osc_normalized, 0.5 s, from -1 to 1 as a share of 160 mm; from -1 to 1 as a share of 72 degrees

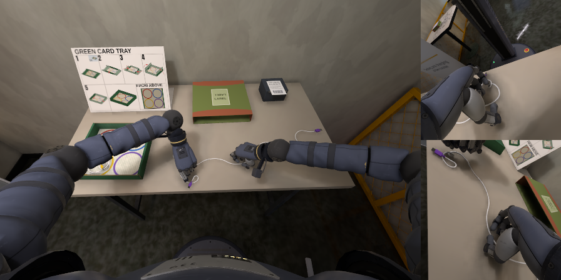R 474 -129 796, 1 0 -100, 62 78 0, 3, tips 18 34 106, 18 60 107, 6 44 74, -10 40 66, -22 39 60. L 432 110 816, 5 2 -100, 93 37 5, 29, tips 16 -16 107, 16 -78 107, 6 -43 74, -10 -40 66, -21 -39 59. Base. Head 0 54. Camera 123 0 1461, 58 0 -81, 0 -100 0

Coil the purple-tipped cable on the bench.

[0.000, 0.000, 0.000, 0.000, 0.000, 0.000, 0.93, 0.000, 0.000, 0.000, 0.000, 0.000, 0.000, 0.000, 0.000, 0.000, 0.000, 0.000, 0.000, 0.000, 0.000, 0.000, -0.026, -0.175, -0.082, -0.006, 0.001, 0.212, 0.39, 0.000, 0.000, 0.000, 0.000, 0.000, 0.000, 0.000, 0.000, 0.000, 0.000, 0.000, 0.000, 0.000, 0.000, 0.000, 0.000, 0.000, 0.000, 0.000, 0.000]
